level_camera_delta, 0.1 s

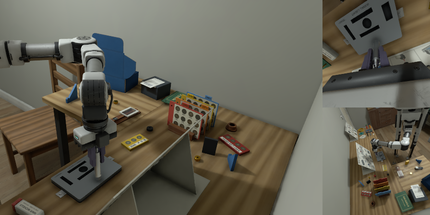R -148 516 594, 0 100 0, 73 0 69, 17. Base. Camera 606, 4 48 88, 100 -9 0

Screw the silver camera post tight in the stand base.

R500500500500501500483
